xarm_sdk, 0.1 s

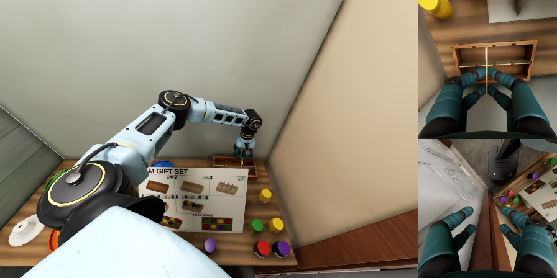R 261 -229 497, 0 0 -100, 0 100 0, 45, tips 19 -31 131, 19 30 131, -19 30 131, -19 -30 131. L 557 208 151, -2 0 -100, -55 83 1, 0, tips 19 5 130, 19 -8 130, -19 -8 130, -19 6 130. Base. Head 40 45. Camera 114 52 707, 54 45 -71, 64 -77 0
right.set_servo_cartesian([261.1, -229.3, 496.8, -180.0, -0.1, 180.0])
right.set_gripper_position(345)
right.move_thumb(18.6, -31.0, 130.9)
right.move_index(18.6, 30.4, 131.3)
right.move_middle(-18.6, 30.4, 131.3)
right.move_ring(-18.6, -30.4, 131.3)
left.set_servo_cartesian([557.1, 208.4, 150.8, 179.5, -0.8, -146.4])
left.set_gripper_position(0)
left.move_thumb(18.6, 5.4, 130.2)
left.move_index(18.6, -8.2, 130.3)
left.move_middle(-18.6, -7.8, 130.2)
left.move_ring(-18.6, 5.8, 130.2)
base.move(0.0, 0.0, 0.0)
head.move(40.0, 45.0)

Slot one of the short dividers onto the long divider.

right.set_servo_cartesian([260.9, -229.0, 496.8, -180.1, -0.1, 180.0])
right.set_gripper_position(344)
right.move_thumb(18.6, -30.6, 131.0)
right.move_index(18.6, 30.8, 131.3)
right.move_middle(-18.6, 30.8, 131.3)
right.move_ring(-18.6, -30.8, 131.3)
left.set_servo_cartesian([579.3, 184.2, 120.9, 180.2, -0.3, -143.3])
left.move_thumb(18.6, -6.0, 124.5)
left.move_index(18.6, 9.7, 121.3)
left.move_middle(-18.6, 9.1, 121.3)
left.move_ring(-18.6, -11.0, 121.4)
base.move(0.2, 0.0, 0.0)
